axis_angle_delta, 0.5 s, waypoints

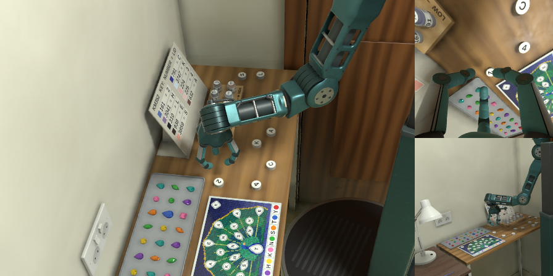R 371 246 80, 0 -1 -100, -65 76 -1, 39, tips 0 -28 153, 24 14 152, -24 14 153. Base. Camera -205 1067 1258, 40 -55 -74, -86 -51 -9

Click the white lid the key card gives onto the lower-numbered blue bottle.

position: -1.1 2.4 -3.9; rotation: 0.71 0.48 -0.52 0.5; gripper: 3.9; thumb: 0.0 0.0 0.0; index: 0.0 0.0 0.0; middle: 0.0 0.0 0.0
